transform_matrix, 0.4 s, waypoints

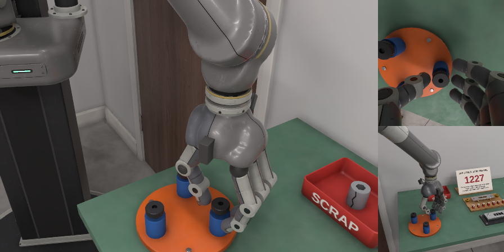R 449 432 876, 0 0 -100, 62 78 0, 36, tips 0 -30 176, 30 28 178, 0 28 178, -30 28 178. Base. Camera 881 323 1315, -82 11 -56, 13 99 1
matrix: -0.782 0.623 0.004 0.449 0.623 0.782 0.002 0.432 -0.002 0.003 -1.000 0.876; gripper: 0.036; thumb: 0.000 -0.030 0.176; index: 0.030 0.028 0.178; middle: 0.000 0.028 0.178; ring: -0.030 0.028 0.178
base: 0.000 0.000 0.000

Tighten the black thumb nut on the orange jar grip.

matrix: -0.977 -0.213 0.004 0.449 -0.213 0.977 -0.004 0.432 -0.003 -0.005 -1.000 0.876; thumb: 0.000 -0.031 0.176; middle: 0.000 0.029 0.178
